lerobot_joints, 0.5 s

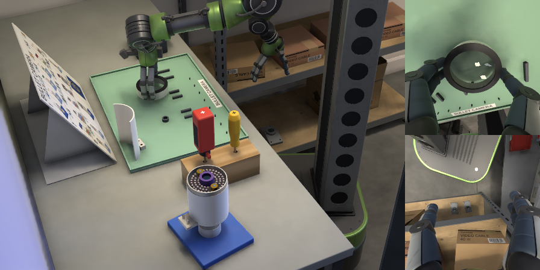R joints 20 -11 38 -22 -58 -30, 116 -246 655, 6 15 -99, 91 40 12, 126, tips 0 -75 146, 12 74 147, -12 74 147. L joints 2 11 69 39 -87 78, 518 170 903, 0 1 -100, -9 -100 -1, 91, tips 0 55 145, 12 -53 147, -12 -53 147. Torso joints 839. Base. Camera 298 1639 1902, 4 -77 -63, -100 -1 -4
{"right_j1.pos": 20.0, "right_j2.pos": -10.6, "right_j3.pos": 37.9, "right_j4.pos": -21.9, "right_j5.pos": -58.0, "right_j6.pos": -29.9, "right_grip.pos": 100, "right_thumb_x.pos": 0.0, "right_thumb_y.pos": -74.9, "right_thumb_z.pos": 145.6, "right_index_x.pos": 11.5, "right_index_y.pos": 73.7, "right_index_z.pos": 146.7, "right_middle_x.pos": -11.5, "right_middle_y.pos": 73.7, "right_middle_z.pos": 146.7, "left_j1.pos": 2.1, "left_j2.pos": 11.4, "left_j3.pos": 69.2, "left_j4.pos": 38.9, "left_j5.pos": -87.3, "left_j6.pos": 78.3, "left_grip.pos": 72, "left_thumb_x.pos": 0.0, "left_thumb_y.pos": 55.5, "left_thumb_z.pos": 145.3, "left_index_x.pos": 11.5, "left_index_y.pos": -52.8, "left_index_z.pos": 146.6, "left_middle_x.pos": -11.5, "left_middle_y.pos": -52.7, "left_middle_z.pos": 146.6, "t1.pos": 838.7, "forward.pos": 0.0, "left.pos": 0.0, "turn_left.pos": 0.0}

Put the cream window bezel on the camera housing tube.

{"right_j1.pos": 20.1, "right_j2.pos": -10.6, "right_j3.pos": 37.8, "right_j4.pos": -21.9, "right_j5.pos": -58.0, "right_j6.pos": -29.9, "right_grip.pos": 100, "right_thumb_x.pos": 0.0, "right_thumb_y.pos": -74.8, "right_thumb_z.pos": 145.6, "right_index_x.pos": 11.5, "right_index_y.pos": 73.6, "right_index_z.pos": 146.8, "right_middle_x.pos": -11.5, "right_middle_y.pos": 73.6, "right_middle_z.pos": 146.8, "left_j1.pos": 7.2, "left_j2.pos": 10.2, "left_j3.pos": 77.6, "left_j4.pos": 38.8, "left_j5.pos": -92.1, "left_j6.pos": 85.3, "left_grip.pos": 61, "left_thumb_x.pos": 0.0, "left_thumb_y.pos": 46.8, "left_thumb_z.pos": 145.9, "left_index_x.pos": 11.5, "left_index_y.pos": -46.1, "left_index_z.pos": 147.3, "left_middle_x.pos": -11.5, "left_middle_y.pos": -44.9, "left_middle_z.pos": 147.1, "t1.pos": 838.8, "forward.pos": 0.1, "left.pos": 0.1, "turn_left.pos": 0.0}
